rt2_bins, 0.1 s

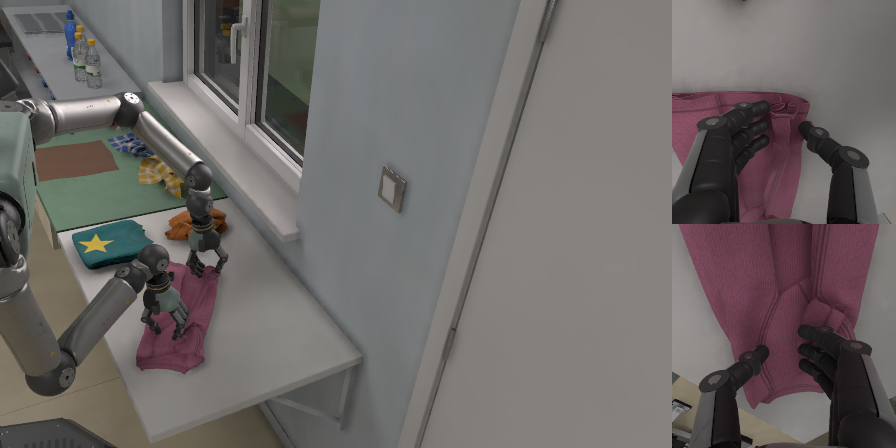R 415 1 795, 12 -4 -99, 94 -31 13, 34, tips 0 -27 145, 23 24 146, 0 25 146, -23 24 147. L 560 247 793, 12 -4 -99, 94 -31 13, 33, tips 0 26 145, 23 -25 147, 0 -25 147, -23 -24 147. Base. Camera 321 -1327 2049, 31 77 -55, 95 -29 12

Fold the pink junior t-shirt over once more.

0 123 130 127 129 132 129 187 128 128 128 128 128 128 128 128 128 128 128 128 124 129 128 129 134 128 187 128 128 128 128 128 128 128 128 128 128 128 128 128 128 128
